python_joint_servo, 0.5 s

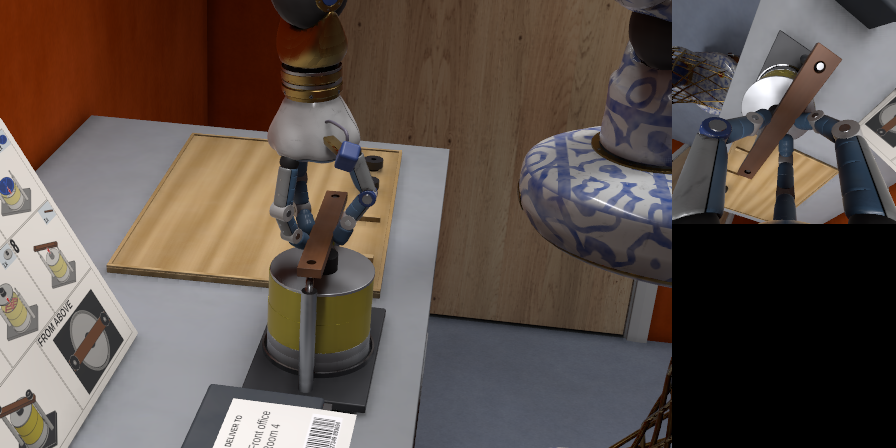R joints -48 46 -5 68 6 69 42, 451 409 959, -6 0 -100, 100 0 -6, 26, tips 0 -24 147, 16 12 145, -15 12 145. Torso joints 535. Base. Camera 309 1409 1459, 11 -89 -44, -99 -14 5
arm.servo_j([-0.833, 0.797, -0.080, 1.183, 0.107, 1.212, 0.733])
arm.gripper.move(0.026)
arm.move_thumb(0.000, -0.024, 0.147)
arm.move_index(0.016, 0.012, 0.145)
arm.move_middle(-0.015, 0.012, 0.145)
torso.move(0.535)
base.move(0.000, 0.000, 0.000)

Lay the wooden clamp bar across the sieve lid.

arm.servo_j([-0.832, 0.810, -0.079, 1.196, 0.107, 1.186, 0.731])
arm.gripper.move(0.011)
arm.move_thumb(0.000, -0.016, 0.144)
arm.move_index(0.013, 0.008, 0.143)
arm.move_middle(-0.012, 0.007, 0.143)
base.move(0.000, 0.000, 0.001)
